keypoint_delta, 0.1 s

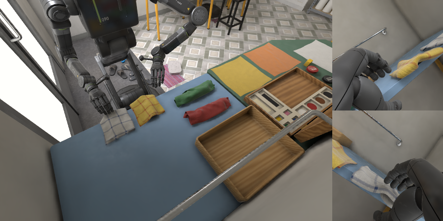R -299 658 464, 47 64 -61, 39 -77 -51, 53, tips 15 13 124, 21 81 126, 4 80 126, -12 81 121, -27 83 109. L -76 644 623, 0 64 -77, 0 77 64, 53, tips 15 -13 124, 21 -81 126, 4 -81 125, -12 -82 122, -28 -83 109. Base. Camera 663, -2 82 57, 100 2 0

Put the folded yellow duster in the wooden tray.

R500496511500507509511492502t500494500i500505500m500506500r500506500l500505500 L495500497500508506500494494t500506500i500495500m500494500r500494500l500495500 B500500500
